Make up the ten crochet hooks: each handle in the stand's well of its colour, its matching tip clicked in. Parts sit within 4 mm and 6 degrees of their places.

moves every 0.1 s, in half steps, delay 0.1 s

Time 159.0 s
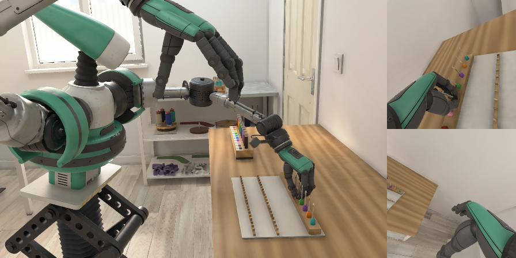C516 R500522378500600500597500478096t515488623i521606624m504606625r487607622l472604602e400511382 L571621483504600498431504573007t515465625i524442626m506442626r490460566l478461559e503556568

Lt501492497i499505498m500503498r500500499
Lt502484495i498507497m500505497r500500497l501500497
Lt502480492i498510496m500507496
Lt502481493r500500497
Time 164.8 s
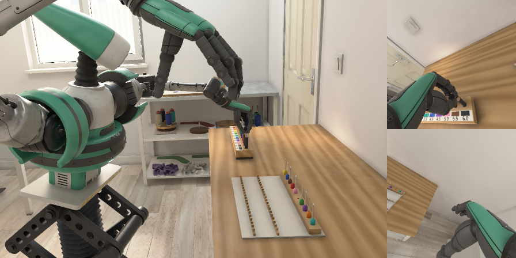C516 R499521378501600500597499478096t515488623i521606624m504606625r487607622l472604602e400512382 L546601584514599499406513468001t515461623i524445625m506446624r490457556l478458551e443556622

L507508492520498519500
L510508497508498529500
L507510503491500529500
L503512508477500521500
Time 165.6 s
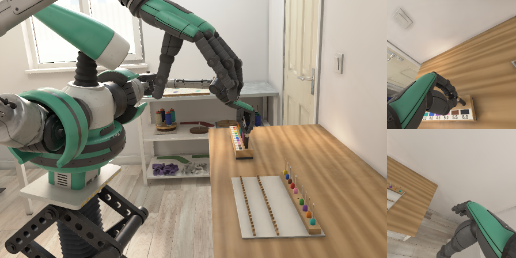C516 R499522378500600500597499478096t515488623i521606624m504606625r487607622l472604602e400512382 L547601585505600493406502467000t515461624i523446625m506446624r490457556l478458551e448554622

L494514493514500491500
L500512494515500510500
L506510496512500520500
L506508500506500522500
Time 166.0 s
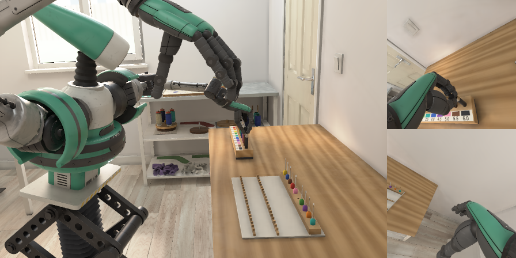C516 R499522378501600500597499478096t515488623i521606624m504606625r487607622l472604602e400512382 L546601584510599502406510468000t515461624i524446625m506446624r490457556l478458551e445555622

L504504501505500519500
L502500501505500515500
L500500500503500510500
hold
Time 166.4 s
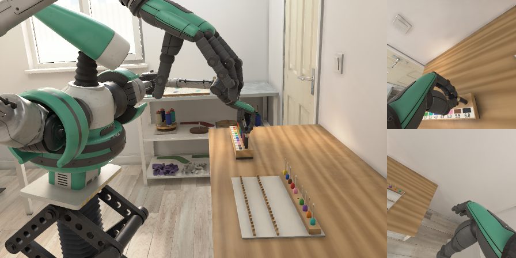C516 R500522378500600500597499478096t515488623i521606624m504606625r487607622l472604602e400512382 L546600584499600506405501468000t515461623i524446625m506446624r490457556l478458551e452553621

hold
Lt502486495i498508497m500506497
Lt502489496i499506498m500504498
Lt501492498i499505499m500503499
Lt501493498i499504499m500502499
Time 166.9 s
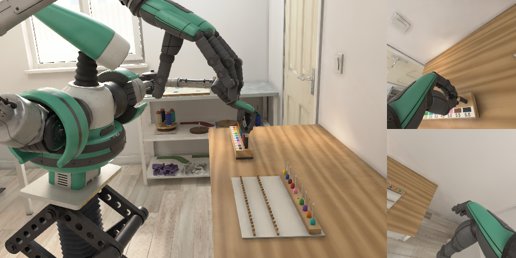C516 R500521378500600500597499478096t515488623i521606624m504606625r487607622l472604602e400512382 L546600584498600506405500468001t515461624i524445625m506446624r490457556l478458551e453553620

L499502497498500499500t501494498
L499502497494500498500t501495498i499504499r500501500l501501501
L499500497491500496500t501495499m500502499r500501501
L499500497491500496500t501496499i499503499r500501502l501501502
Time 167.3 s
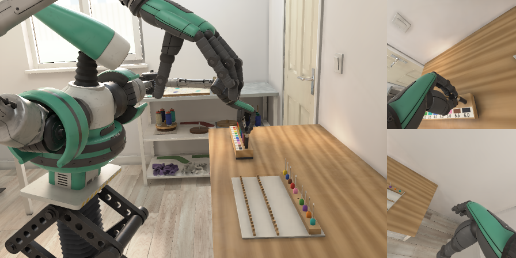C516 R500522378500600500597500478096t515488623i521606624m504606625r487607622l472604602e400512382 L546600583499600503405500468002t515462624i524445626m506445625r490457556l478458551e452553621

L501498498m501501500
L500496500r500500502
L500494500t500496499l500500501
L500492500m500501499r500501501
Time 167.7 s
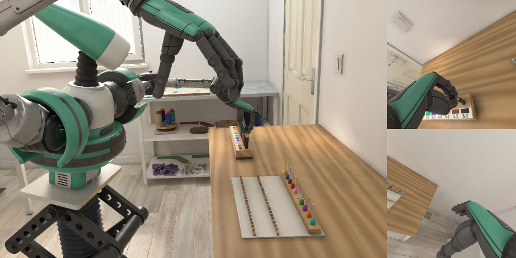C516 R500522378500600500597500478096t515488623i521606624m504606625r487607622l472604602e400512382 L546600583500600500405500468002t515462624i524445626m506445625r490458559l479459553e450553621

L500490500l500501501
L500488500
L500484500r500500501
L500482500
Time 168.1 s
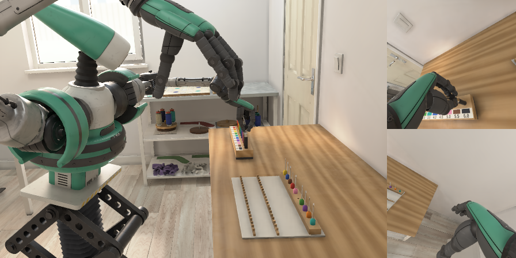C516 R500521378500600500597499478096t515488623i521606624m504606625r487607622l472604602e400512382 L546598583500600500405500468003t515463624i524445626m506445625r490459559l478460554e450553621

L500482500l501500501
L500484500
L500490500
hold
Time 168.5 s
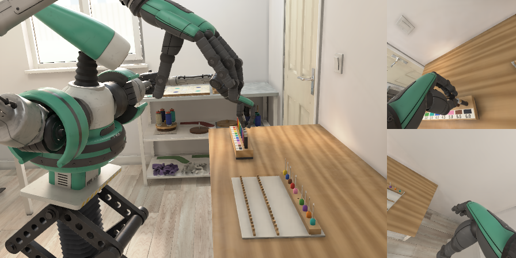C516 R500522378500600500597500478096t515488623i521606624m504606625r487607622l472604602e400512382 L546595583500600500405500468003t515463624i524445626m506445625r490458560l479460555e451553621

hold
hold
hold
hold
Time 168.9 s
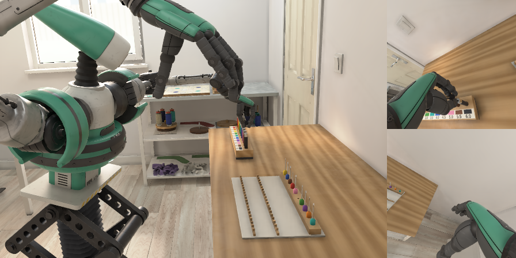C516 R500522378500600500597500478096t515488623i521606624m504606625r487607622l472604602e400512382 L546594583500600500405500468003t515463624i524445626m506445625r490458560l479460555e451553621

hold
hold
L508498490
L519498480498498499500
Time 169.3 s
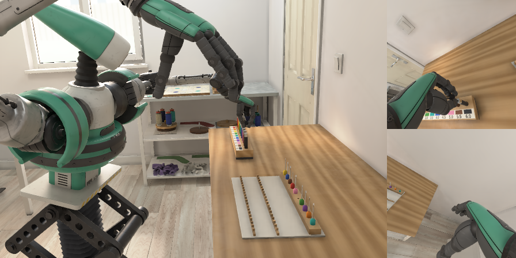C516 R500522378500600500597500478096t515488623i521606624m504606625r487607622l472604602e400512382 L547594583500600500405500468003t515463624i524445626m506445625r490458560l479460555e451553621

L534500464498494499500
L547500452498490499500e565482476
L559500439496484499500e582474466
L567504430494480498500e587470455
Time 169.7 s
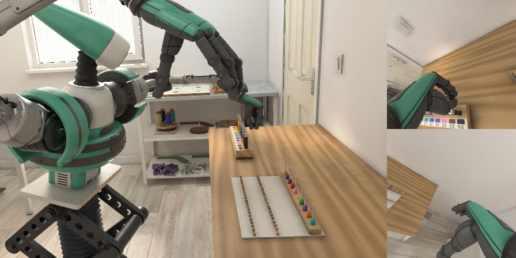C516 R500521378500600500597499478096t515488623i521606624m504606625r487607622l472604602e400511382 L553594576500600499407500464003t515463624i524445626m506445625r490458560l479460555e460551618

L569516429493478495500e586476446
L567528430493478495500
L559546438495480496500
L552560445495482496500
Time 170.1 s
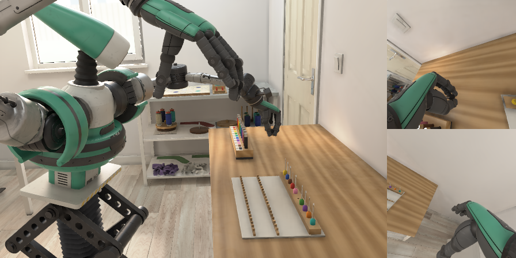C516 R500522378500600500597499478096t515488623i521606624m504606625r487607622l472604602e400511382 L569598560503600494414500449003t515463624i524445626m506445625r490458560l479460555e478546606

L540564458495486496500
L529558471495490496500
L513550488485494490500
L500540500475498481500
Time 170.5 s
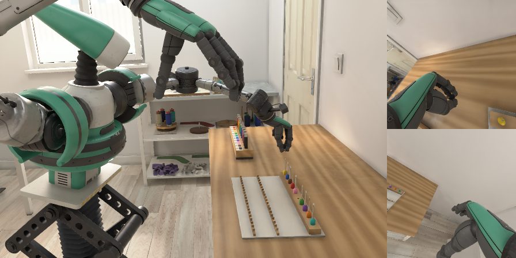C516 R500522378500600500597500478096t515488623i521606624m504606625r487607622l472604602e400511381 L578611551506599491419500441003t515463624i524445626m506445625r490458560l479460555e489549596

L495534507470500477500
L495530507468500477500
L495530507468500477500
L496528505470500477500
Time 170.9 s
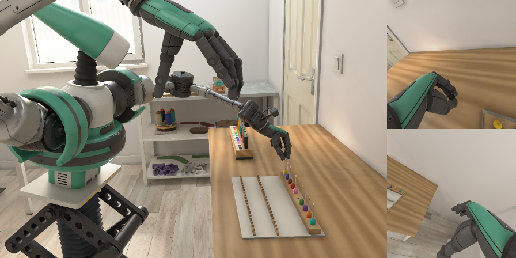C516 R500521378500600500597499478096t515488623i521606624m504606625r487607622l472604602e400511381 L578618551520594473420500440003t515463624i524445626m506445625r490458560l479460555e483553602

L496530505472500478500
L496528505475500481500
L495522502481500488500
L498514499488502493500e497502503
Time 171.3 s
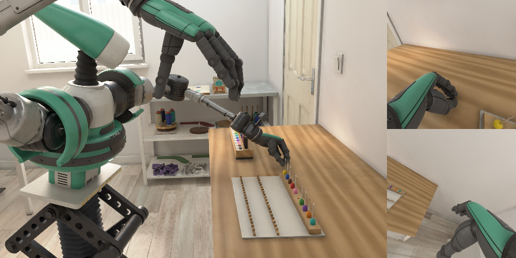C516 R500522378500600500597500478096t515488623i521606624m504606625r487607622l472604602e400511381 L577624552535581454420500440003t515463624i524445626m506445625r490458560l479460555e477557608

L498508499
L499502502499500497500
hold
hold
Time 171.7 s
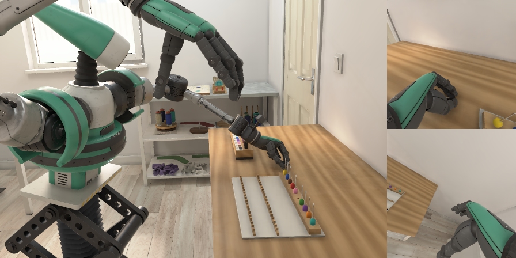C516 R500522378500600500597500478096t515488623i521606624m504606625r487607622l472604602e400511381 L577626551536579450419500441003t515463624i524445626m506445625r490458560l479460555e476558608

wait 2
Lt501498499i500502499m500501500
Lt501500500i500501500m500501500
Lt500501500i500499500m500499500
Lt500502500i499498500m500498500
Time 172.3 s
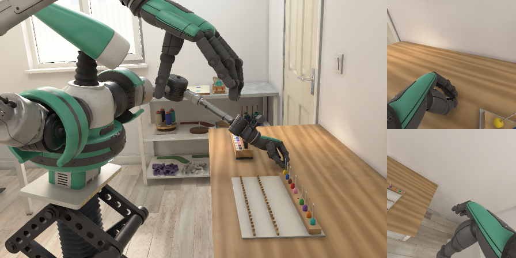C516 R500522378500600500597500478096t515488623i521606624m504606625r487607622l472604602e400511381 L577626552537579450419500441003t515463624i524444625m506445625r490458560l479460555e476558608

Lt499502500i499497500m500497500
Lt500503500i500497500m500496500
Lt500508500i500491500m500491500r500500502l500500502
Lt500509500i500490500m500490500r500501503
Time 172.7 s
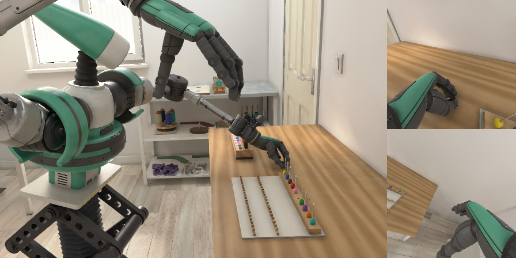C516 R500522378500600500597500478096t515488623i521606624m504606625r487607622l472604602e400511382 L577626552537579450419500441009t515466624i524441626m506442625r490458560l479460555e476558608

Lr500502503l500500503
Lr500501503
Ll500500502
Lr500500502
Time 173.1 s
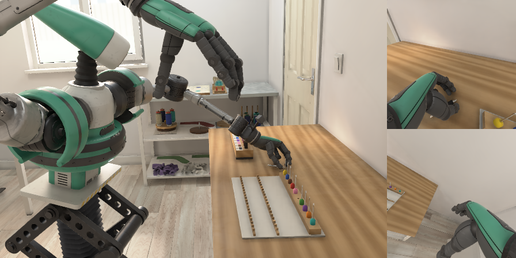C516 R500522378500600500597500478096t515488623i521606624m504606625r487607622l472604602e400511381 L577626552537579450419500441027t515474624i524432626m506432625r490460564l479460558e476558608

hold
Ll500501501
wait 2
L500494500
L500484500
L501468498501500503500
